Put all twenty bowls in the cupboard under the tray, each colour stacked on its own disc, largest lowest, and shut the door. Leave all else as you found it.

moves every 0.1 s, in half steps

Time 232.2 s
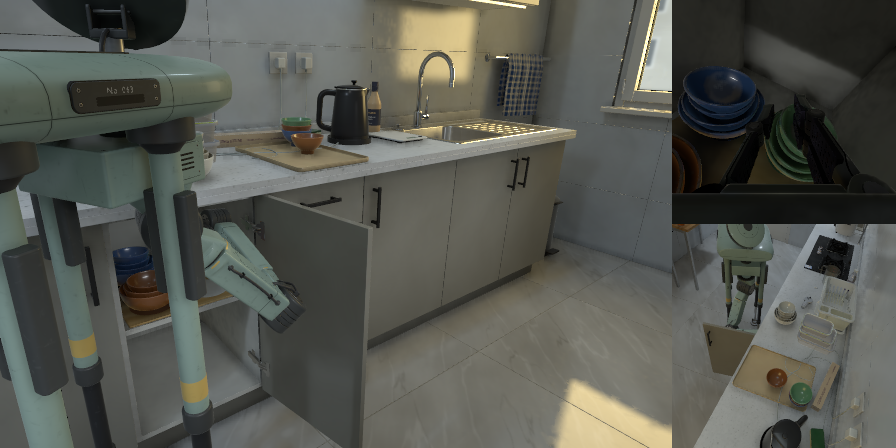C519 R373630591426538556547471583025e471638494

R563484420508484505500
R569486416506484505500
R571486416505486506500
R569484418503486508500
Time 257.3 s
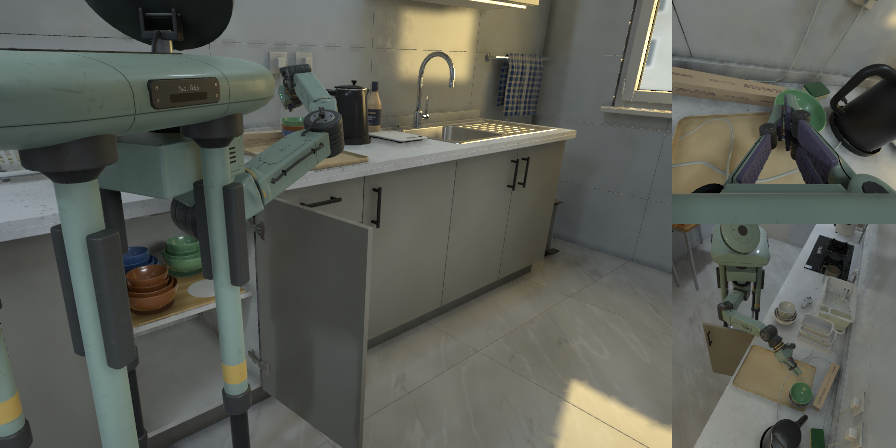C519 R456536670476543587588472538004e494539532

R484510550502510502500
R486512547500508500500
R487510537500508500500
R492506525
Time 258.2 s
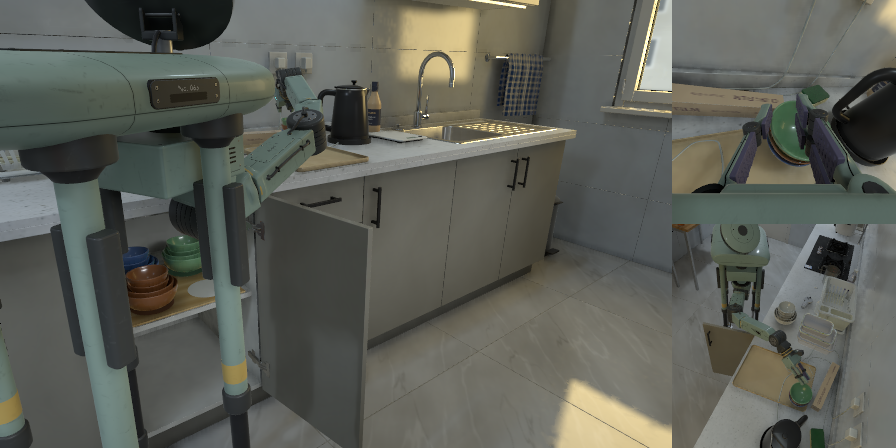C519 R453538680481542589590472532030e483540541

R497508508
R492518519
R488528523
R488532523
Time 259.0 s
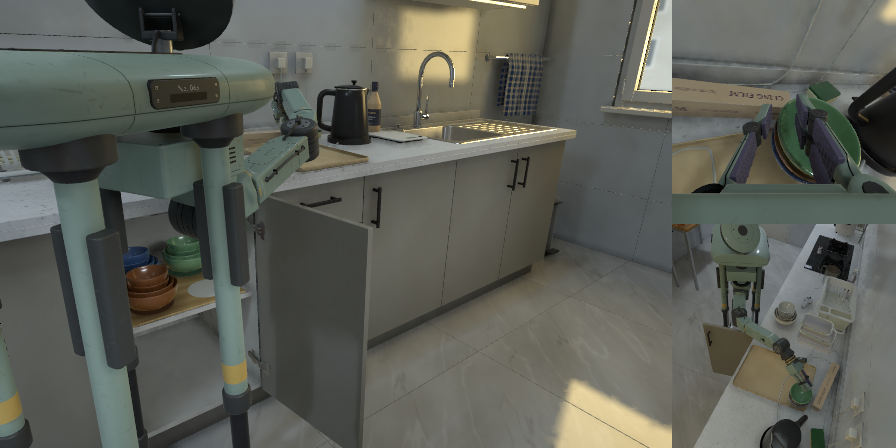C519 R450549686481542589591472532030e478546546

R498514502
hold
hold
R500500500500502500470
hold
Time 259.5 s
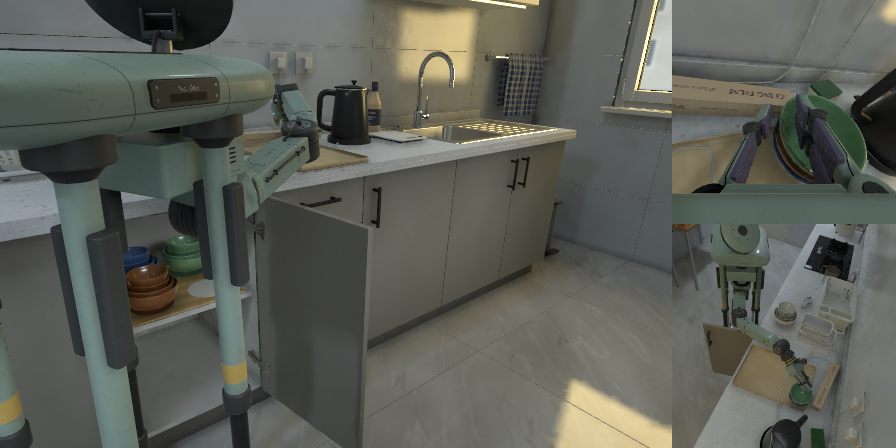C519 R450550686482542589591472532028e479546546

hold
hold
hold
hold
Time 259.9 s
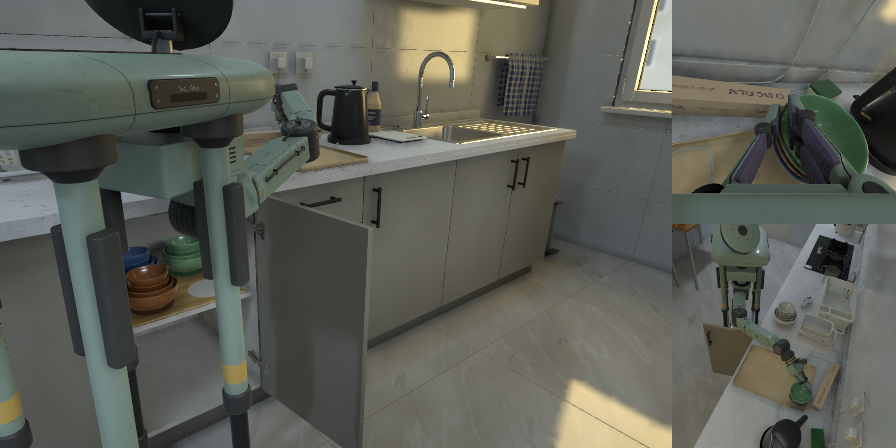C519 R450550687482542589591472531009e478546546

hold
hold
hold
R500496500502500496500
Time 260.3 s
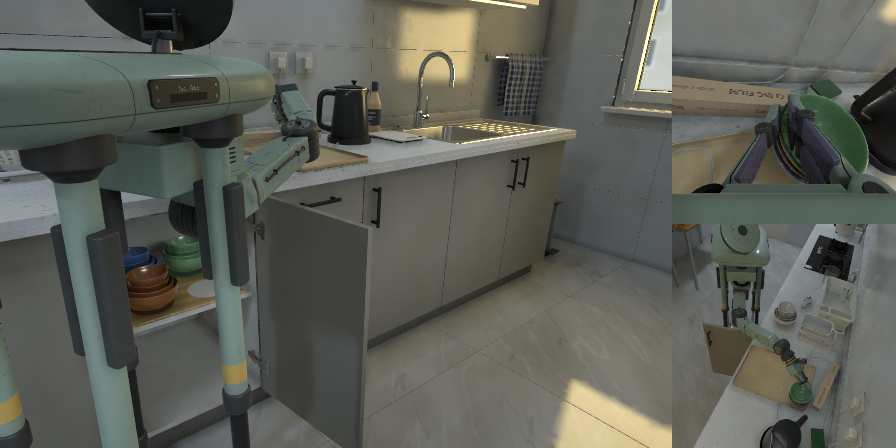C519 R450550687482542589591472532009e478546546

R500490500501500492500
R500478500501500492500
R500472498
R500480498
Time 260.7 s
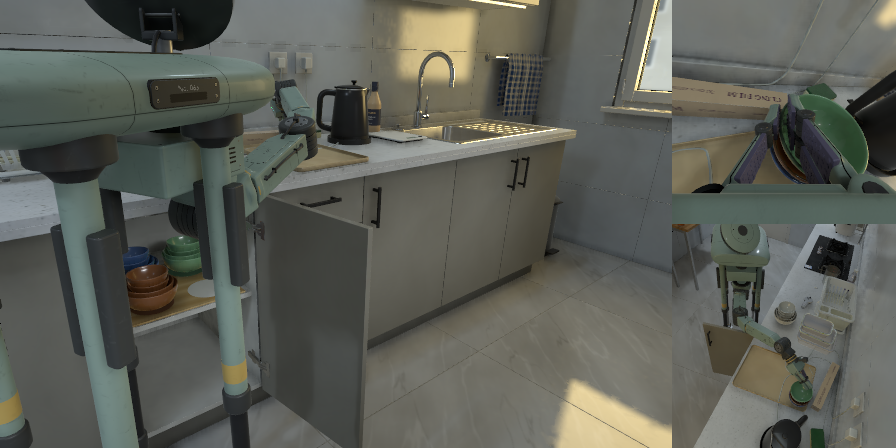C519 R450546686484542589589468531009e477544546

R500492500
hold
hold
R501482494
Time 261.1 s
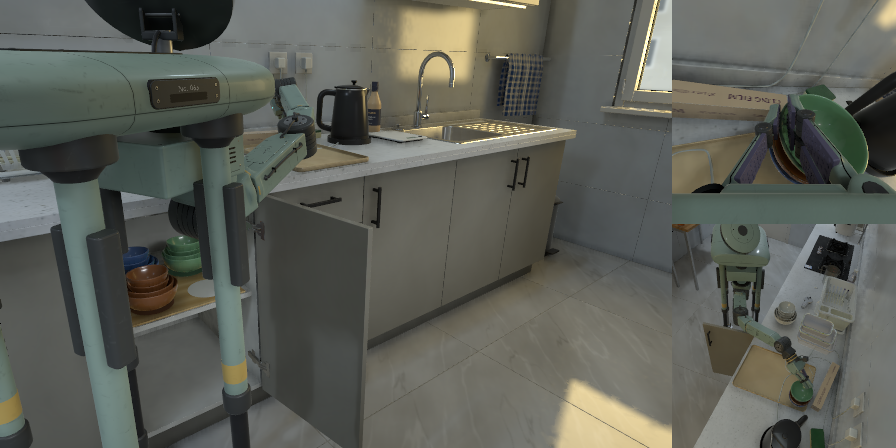C519 R450546686484542589589468531009e477544546

R505464488500498498500
R511454469500494500500
R520456448498492502500
R530462425498490502500
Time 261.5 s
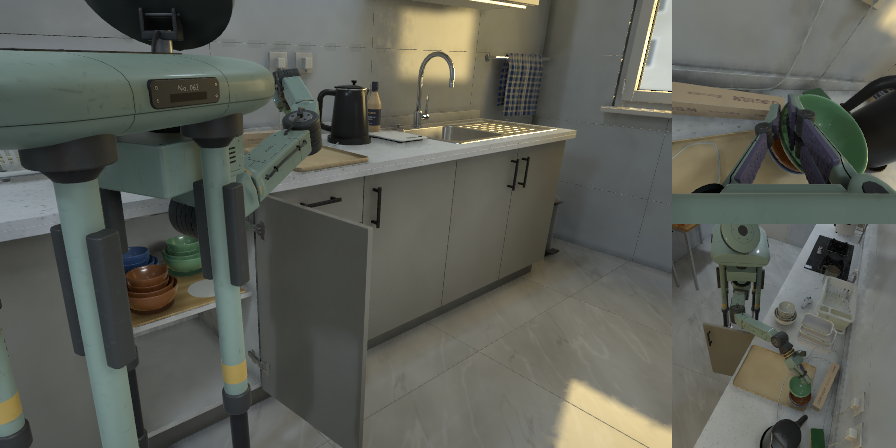C519 R452537680481542589589469534009e482540542

R534468409496488502500
R538482400496486504500
R537492396494486505500
R539500396494486503500
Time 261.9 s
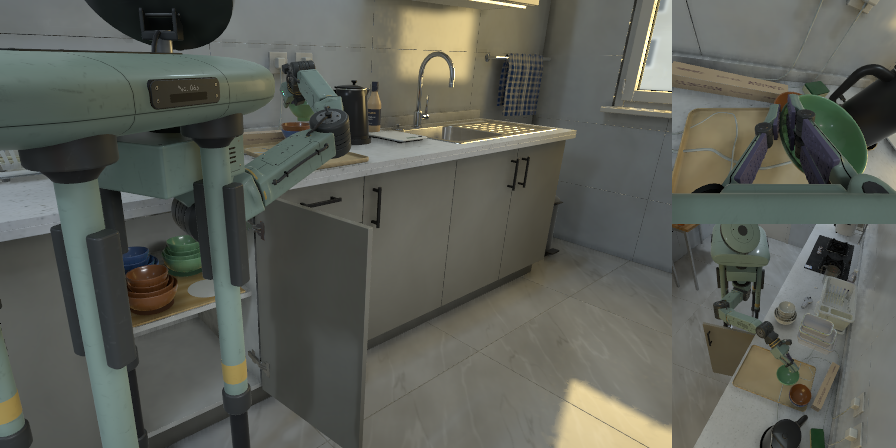C519 R460533660473544586586472542009e500539526

R539502396496488502500
R538506400496488504500
R537510398496488502500
R537510398496490502500
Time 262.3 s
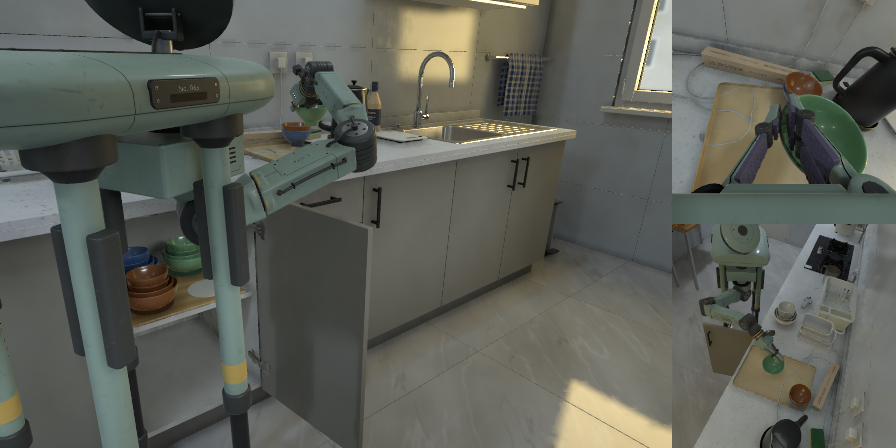C519 R468534638465545582583475549009e514543508

R537512396496490502500
R537514396496490500500
R537516396498490500500
R535516399498490500500
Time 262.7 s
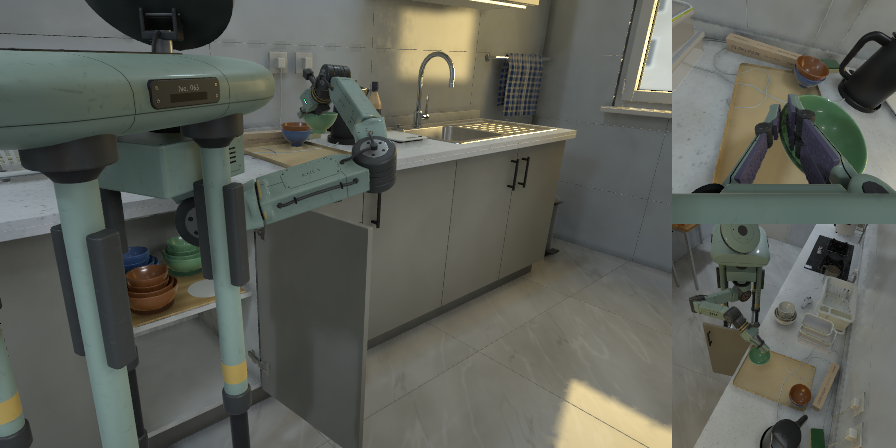C519 R476537616460546579580476555009e523550490

R535516399498490500500
R535516399498490500500
R535518399498490500500
R535518399498490500500
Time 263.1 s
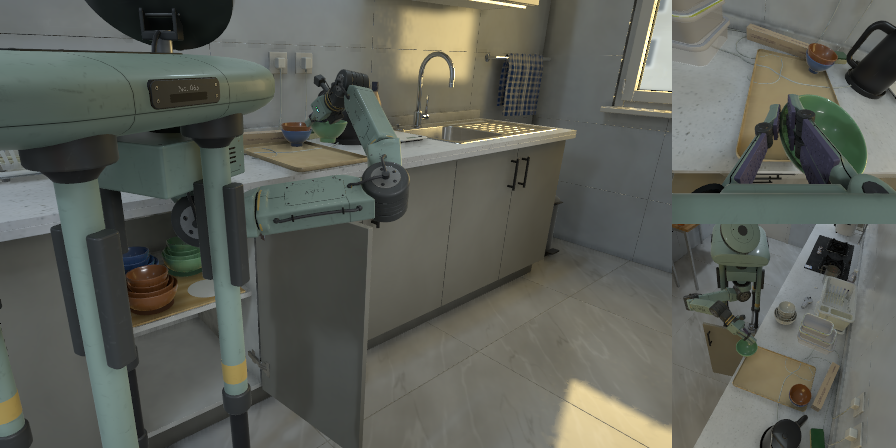C519 R484540594455546576577477560009e527560472

R537518398500490500500
R537518396500490500500
R535518399498490500500
R532516407498492500500
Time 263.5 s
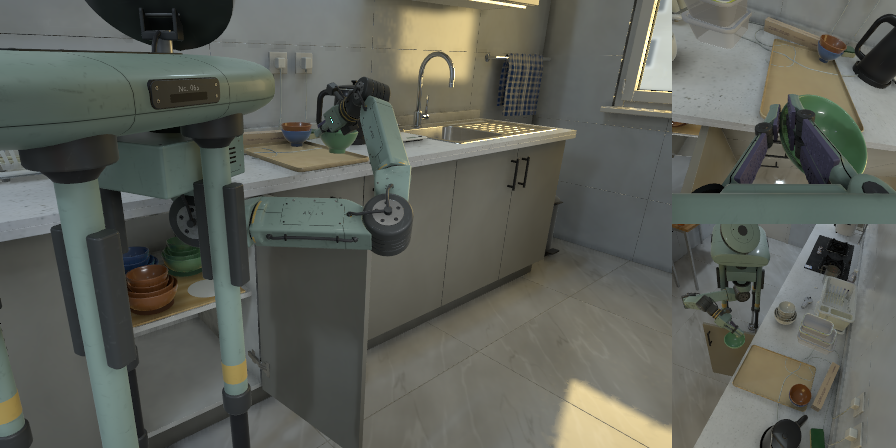C519 R491544574451546574573477564009e527572456

R531516415500492500500
R526514427500494500500
R521510438498494500500
R514508455
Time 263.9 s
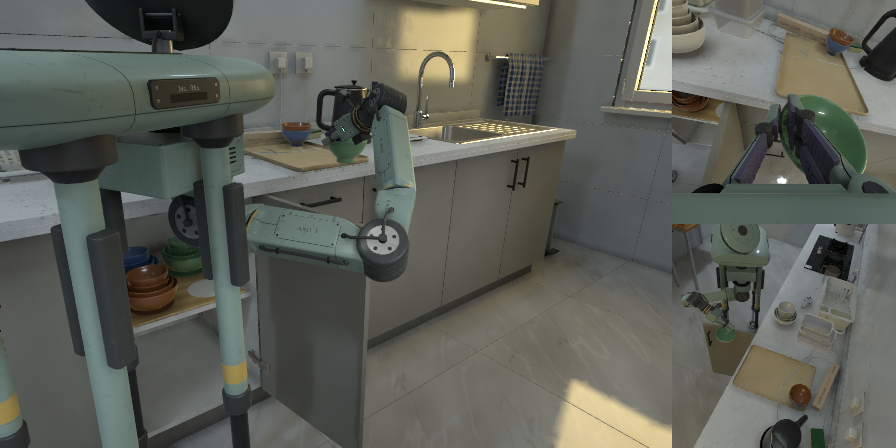C519 R497547556447546571570477568009e524579445

R511506469500496500500
R507502483
hold
R500500500
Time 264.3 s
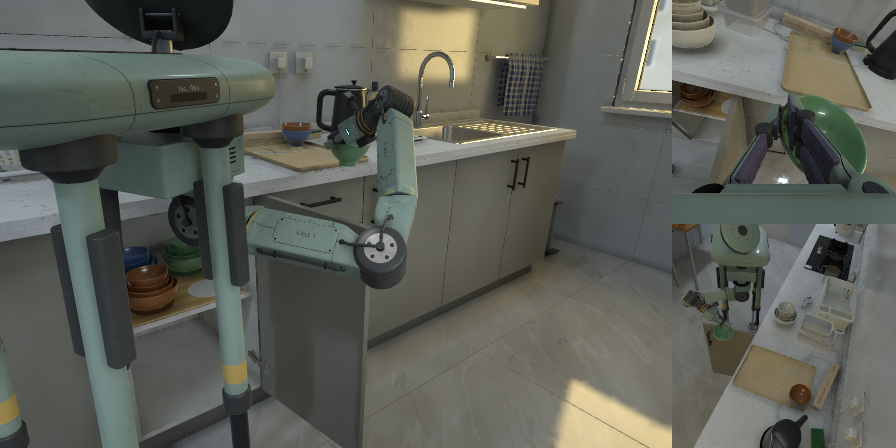C519 R499548552445546570569477569009e523581443

hold
B499500500
B491504500
B478510500
B465515501
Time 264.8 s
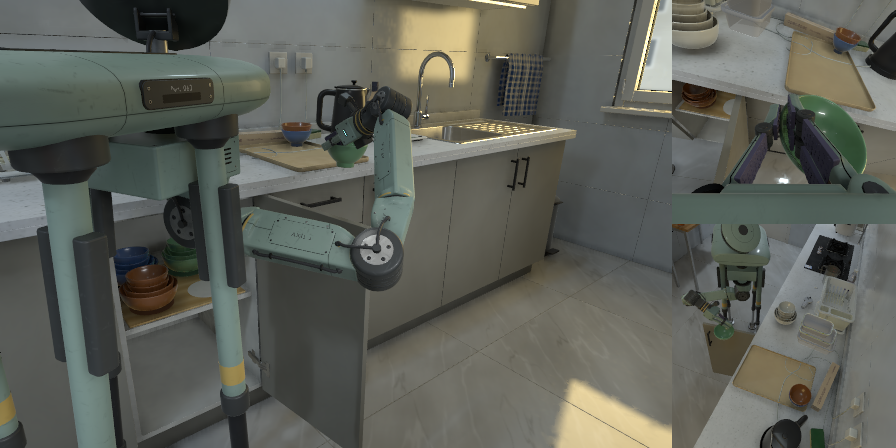C519 R496548549445546570569478569009e520581440

B461517501
B466515501
B480509500
hold
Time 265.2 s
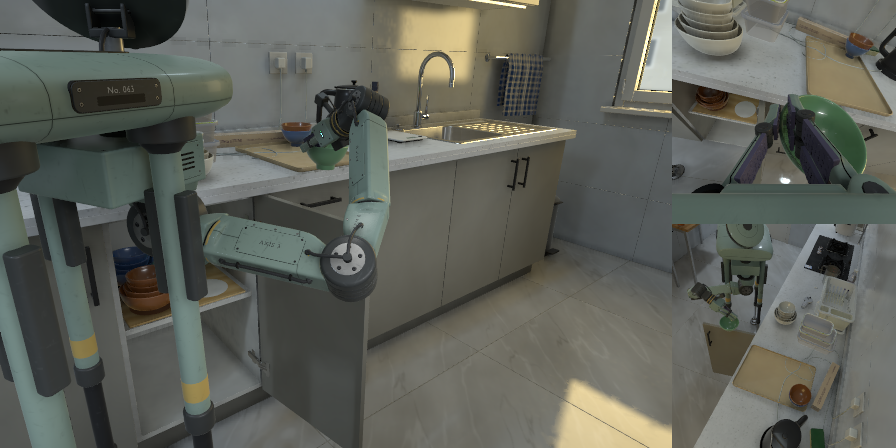C519 R484548539445546570569477569009e509581430

hold
hold
hold
hold
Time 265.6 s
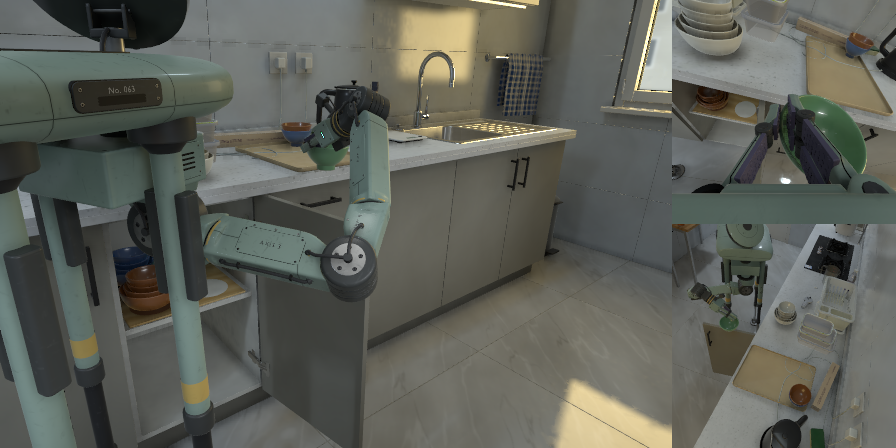C519 R485548539445546570569477569009e509581431

hold
R493512493498496498500
R485526485496492496500
R469534471492486497500
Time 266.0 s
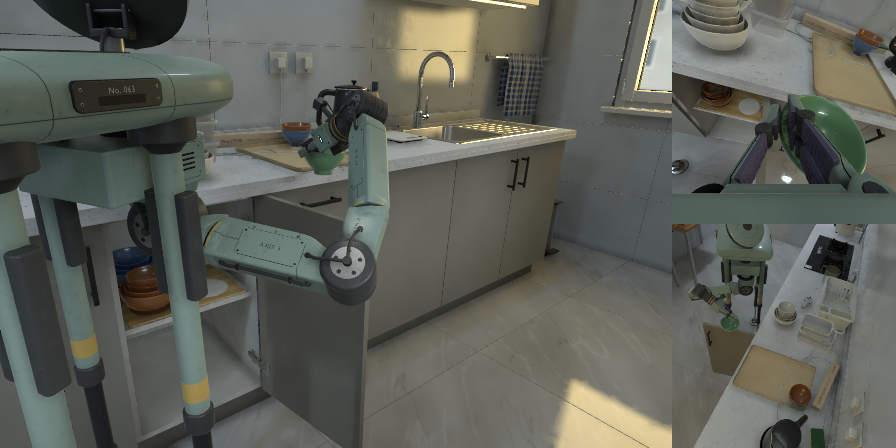C519 R483551537444548567567478571009e509583430

R454534458488478495500
R444532451484470495500
R439532449482466496500
R438534455480466498500
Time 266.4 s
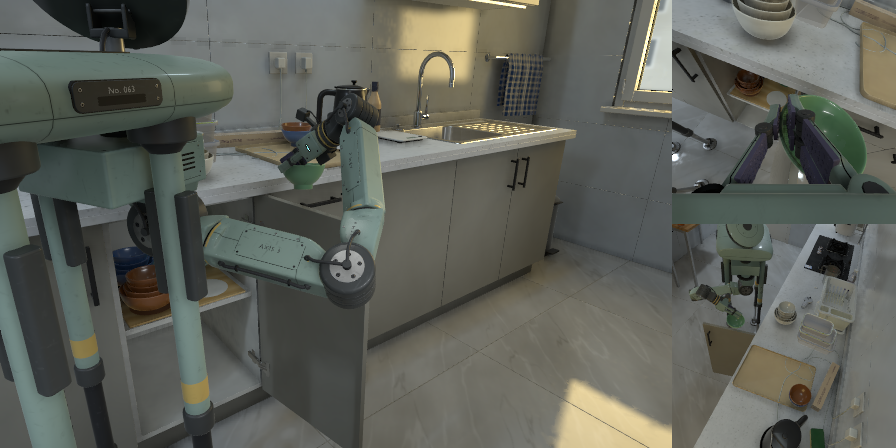C519 R470559526433557547548486586009e509584430

R438538459480468500500
R432546462478466502500e504506518
R427554466480468504500e502516522
R426566476485474507500e497536516
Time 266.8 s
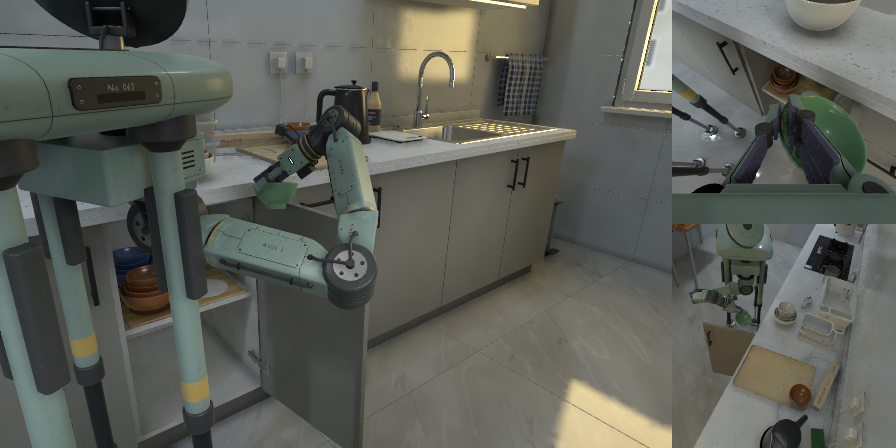C519 R455570519423561521527501596009e509586434

R425576486487482511500
R430580500493494515500
R437584512499504516500
R440586521504510518500
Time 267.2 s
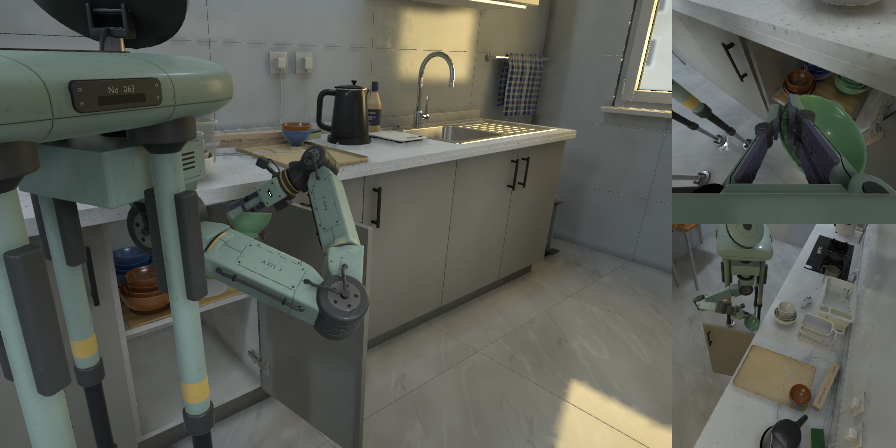C519 R440588519416552516523508597009e505602434

R442584531507512515500e452592484
R443582539509514515500e447588487
R444580547511516513500e443584491
R447574555511516509500e450570502
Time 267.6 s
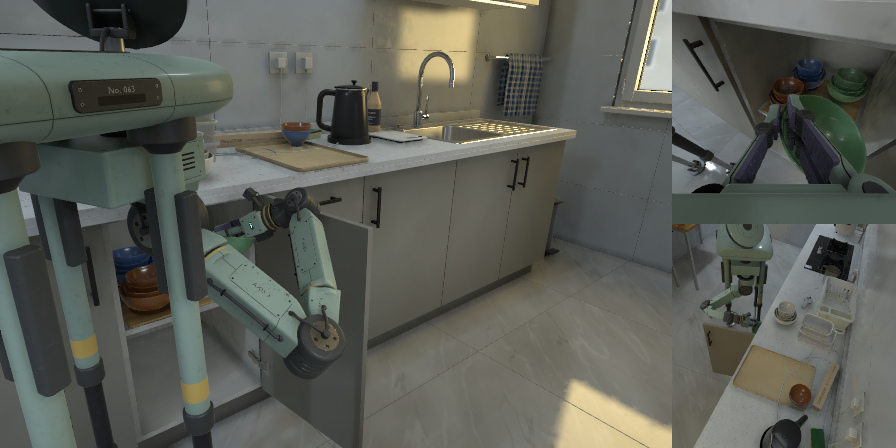C519 R427606528413540527531504595009e493622432

R445568563511514507500
R444562571512510503500
R444554575512510501500
R441548581512510499500
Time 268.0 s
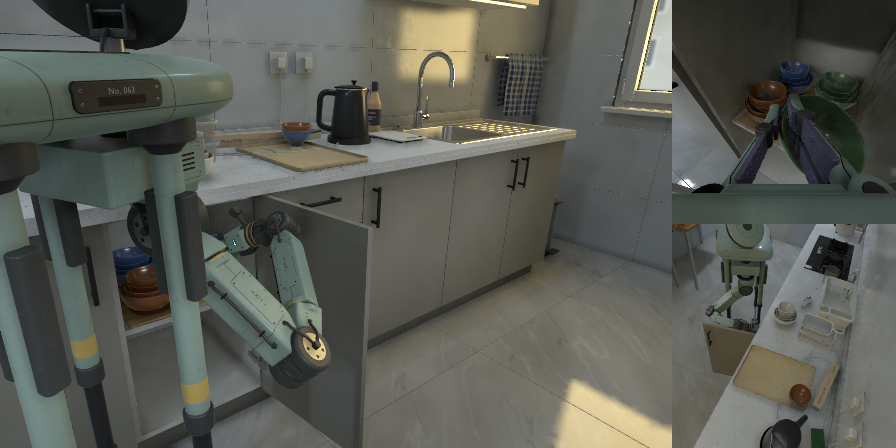C519 R414619543413535536538498593009e486633439

R441540581512508497500e483528564
R439532584512508495500e482526574
R435526588514508495500e481524578
R431516588514510495500e477520582
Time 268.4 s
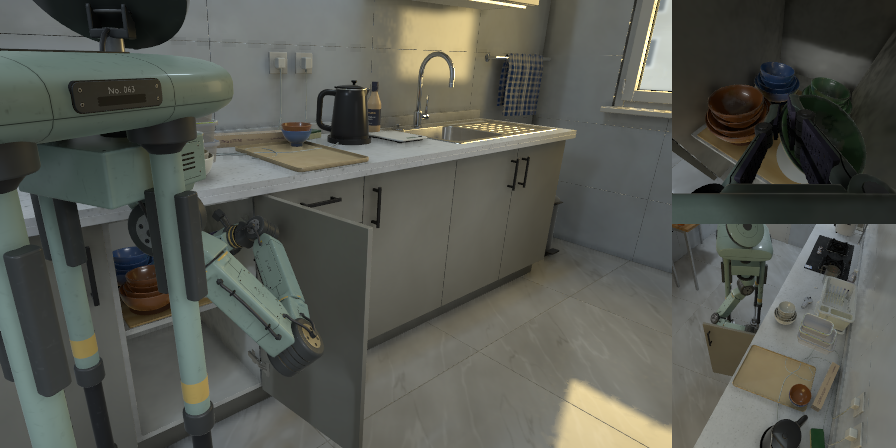C519 R402625559416534541540490591009e483639455

R431506586516512497500
R429500584518512496500
R429494582516512497500
R425490583516512499500
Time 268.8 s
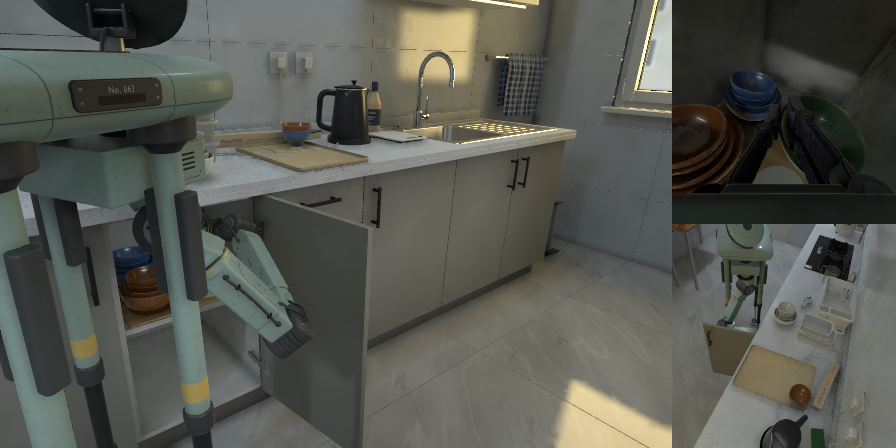C519 R384625579420531551547478586009e477641474

R429490580516512499500
R433496578514510499500
R444504571510508499500
R453518560500508496500
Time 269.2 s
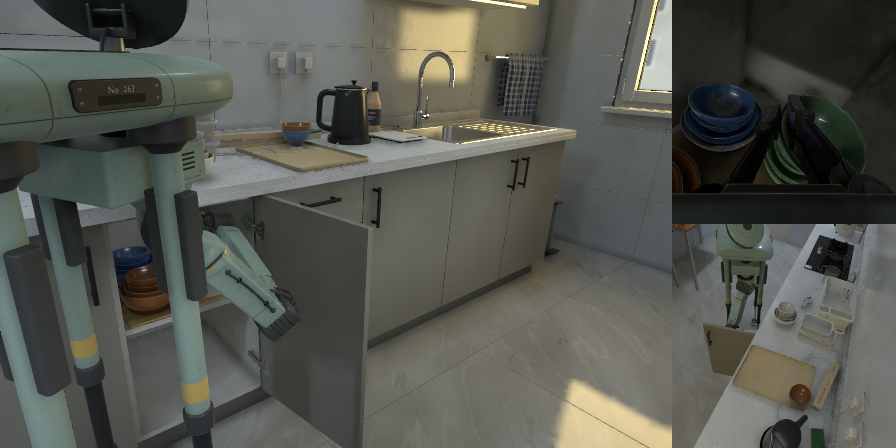C519 R370626595423528558551472581009e468641490

R466530549489508493500
R477536536481508488500
R486538523477510484500
R491534515483510487500
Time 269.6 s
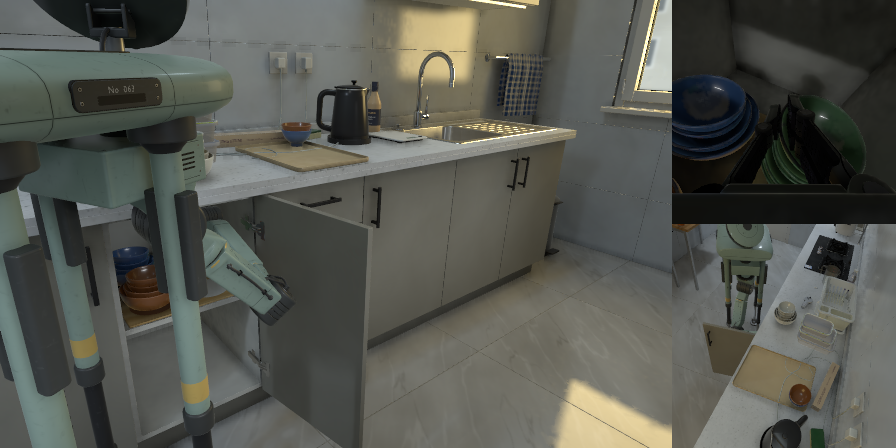C519 R364634601430544556553479582009e464637501

R497528508491506493500
R500516502
hold
hold
hold
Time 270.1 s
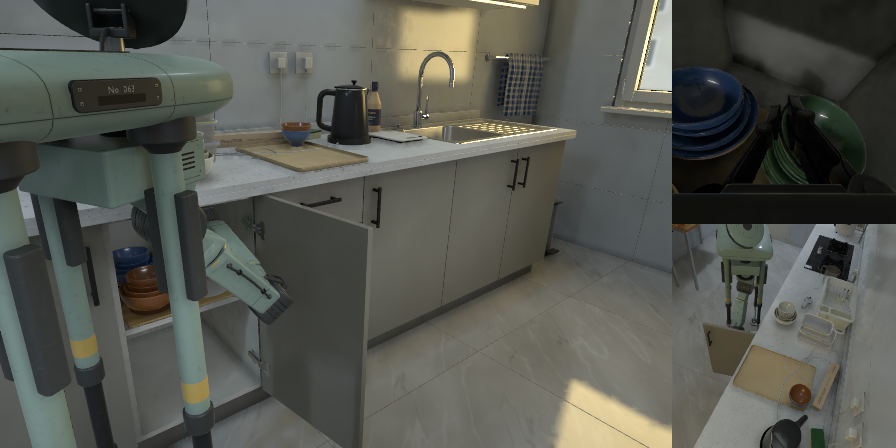C519 R364637602432546557554480582009e462637502

R500500502500500500516
hold
hold
hold
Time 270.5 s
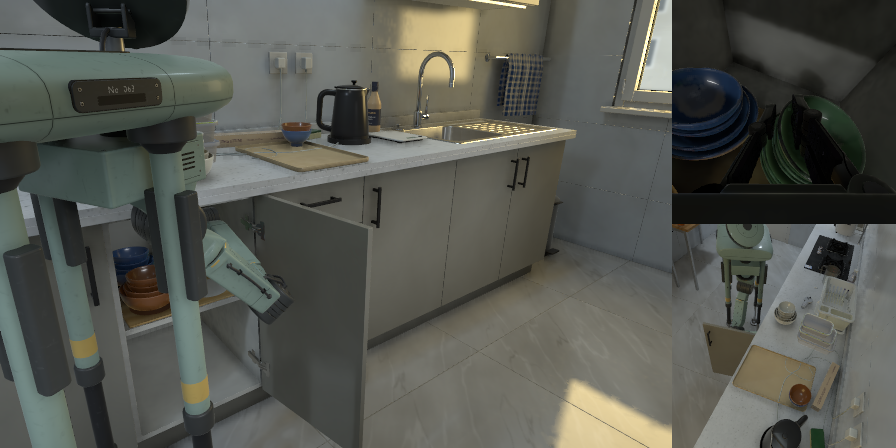C519 R364637602432546556554480582024e462637503

hold
hold
R500492500500498502500
R500476498502498504500
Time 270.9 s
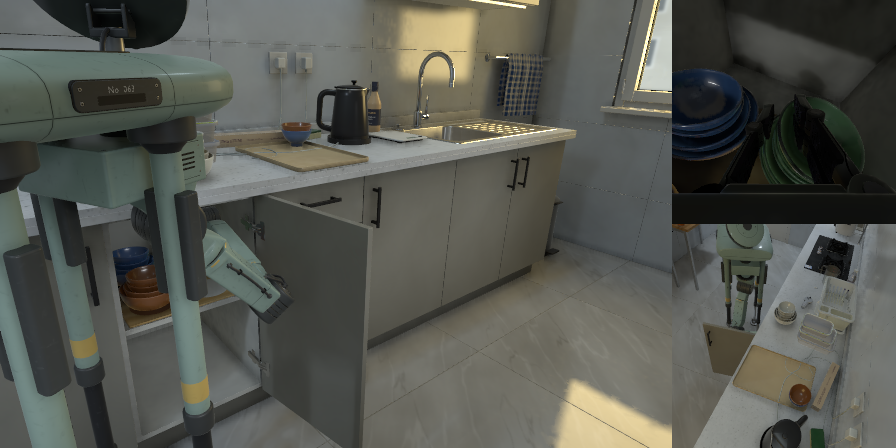C519 R364636602431546556554480582025e463637503

R503464494508496505500
R511460485514494505500
R521466470518490504500
R532474453520486500500
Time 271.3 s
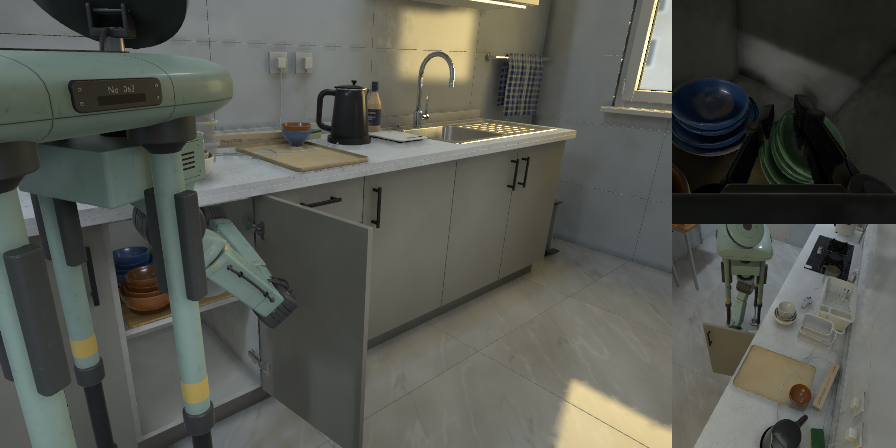C519 R368628597427537557550473582025e466638499

R547482440520482498500
R560488427518482498500
R566490422514484499500
R571490418510484499500e540504408
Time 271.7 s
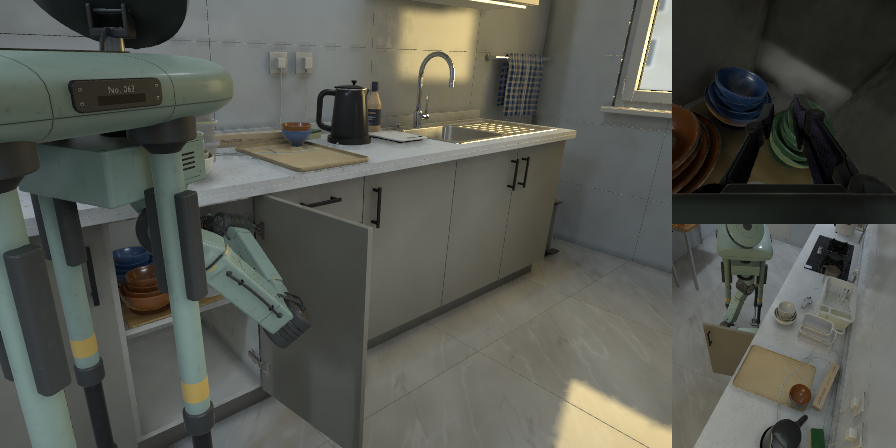C519 R381625581421531553540461583025e475640482

R571488420504484502500
R573486419502486504500
R571484422501490506500
R572482424499492510500
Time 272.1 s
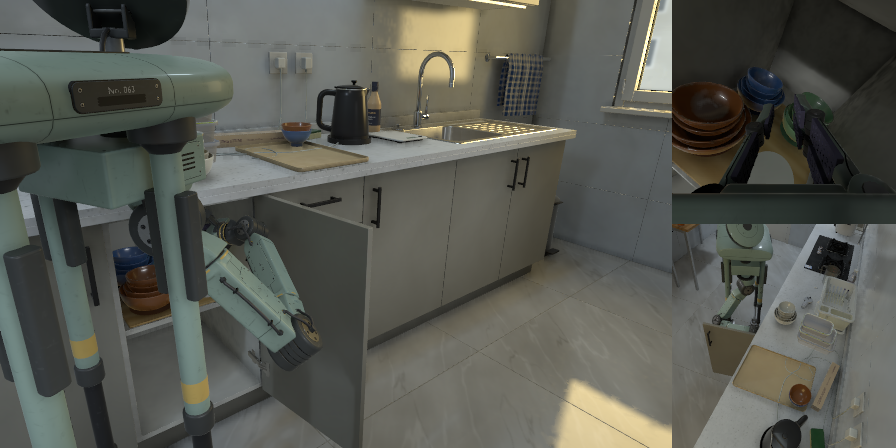C519 R395622566417527548536460585025e482639461

R574478425497492512500e500498408
R574476427497494512500e492498412
R574472429497496512500e491494416
R578468429495498514500e489490419
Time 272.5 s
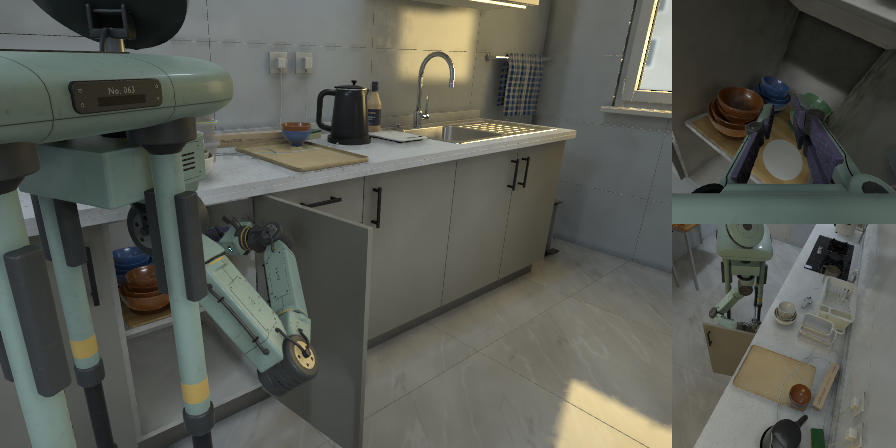C519 R413616548413519545537466586025e480639440

R578462431493498515500e487488425
R575458435493500513500
R575452441493502511500
R576444447491506509500
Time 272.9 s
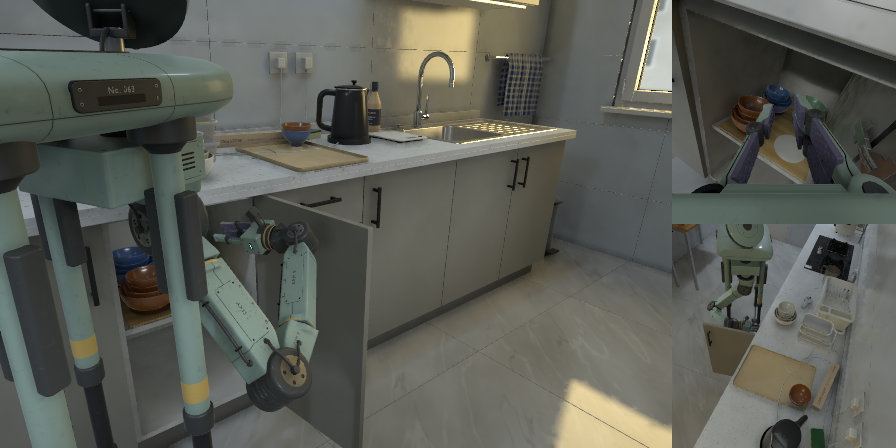C519 R428608536412514546541472587025e478635425

R574436455490508503500
R571428466488508497500
R565420482485510493500
R556414499485512487500
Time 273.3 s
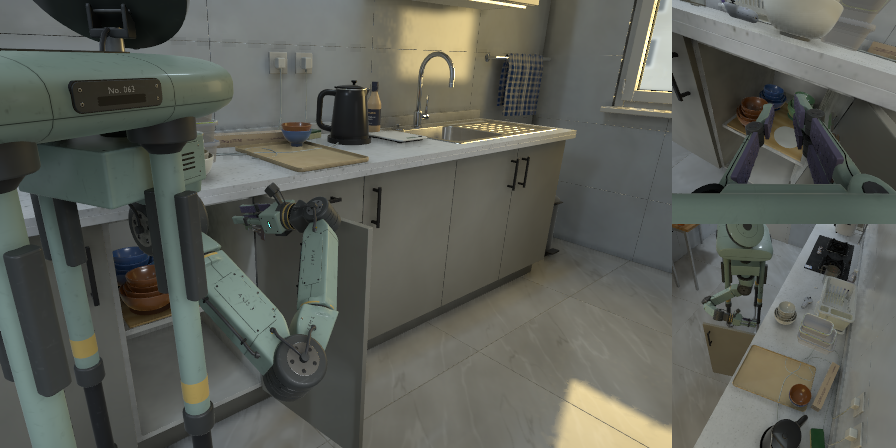C519 R445590529417521552548480585025e486624419

R544412516484512483505
R529420534486512483500
R519426553488514483500
R510432571490514483500
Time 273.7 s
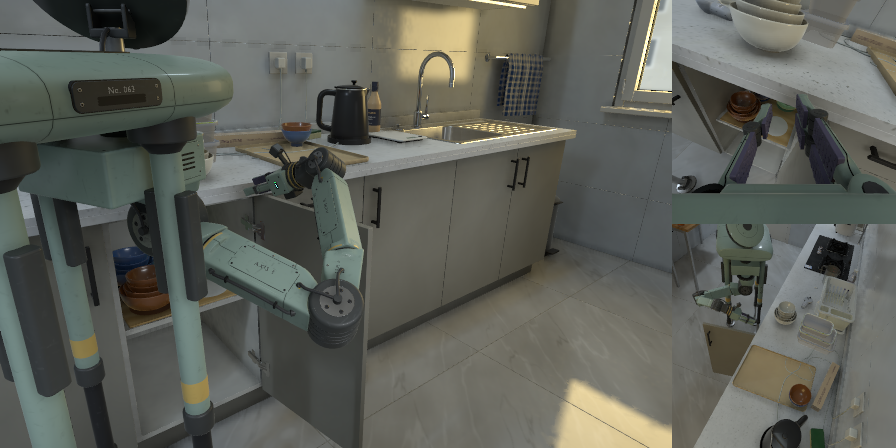C519 R450575536425536556553481583030e503600424

R501440586493514485500e554378568
R494446597495516486500
R491454601495516488500
R491460601497516490500
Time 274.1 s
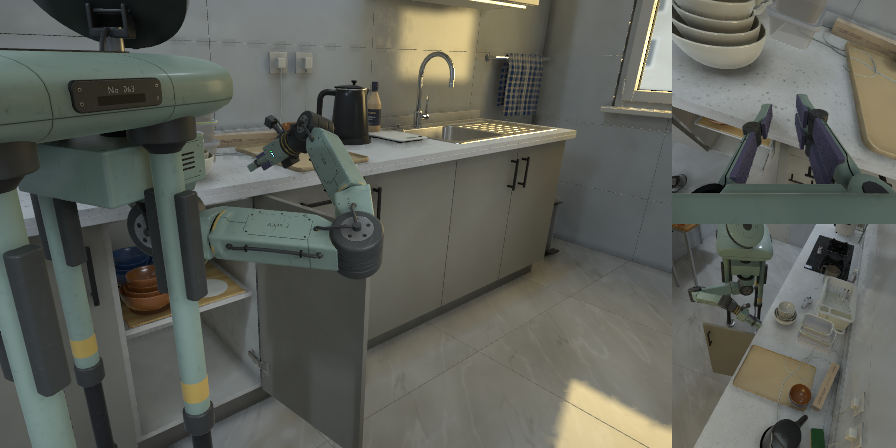C519 R449563558437548561559479578030e512574441

R489464603497516492500
R487466606497518492500
R487470606499518492500
R487472606499516494500
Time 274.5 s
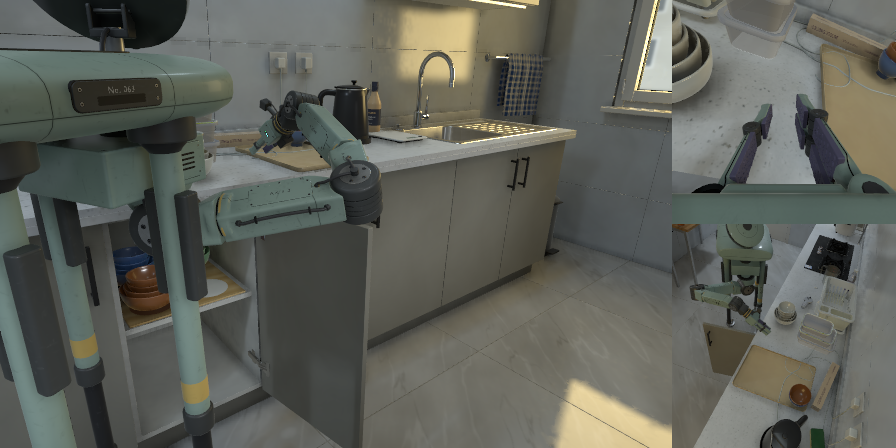C519 R446556581447553566566477571030e512555459

R487474606499516494500
R487474606500518496500
R487476608500518496500
R487478609502518496500
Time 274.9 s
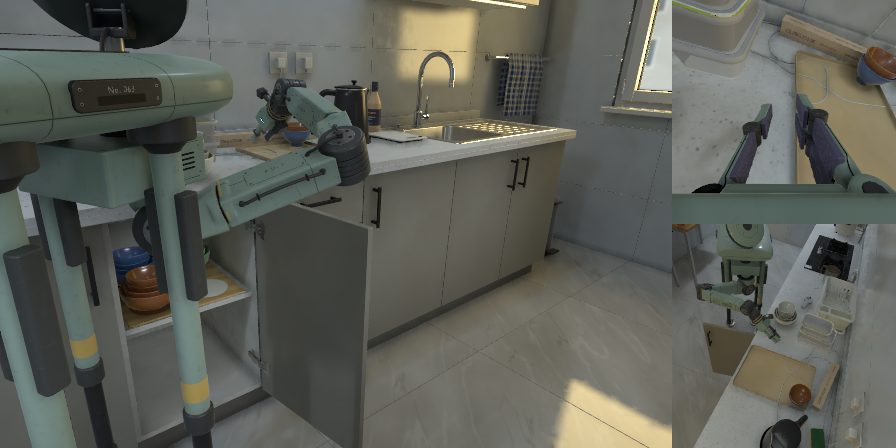C519 R444551604457556571573476564030e506542478

R487478609504518498500e457464586
R487478608504518498500e456482590
R489482609504518498500e454498594
R490484611504518500500e450506595
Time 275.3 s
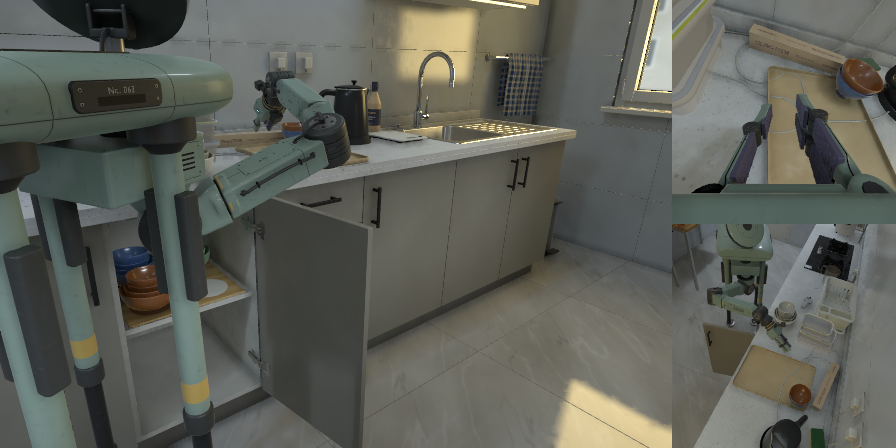C519 R441547627466555576580474554030e497538497

R489486609504520502500e443500585
R489486609506520499500
R491486607508518499500
R491488605508518501500
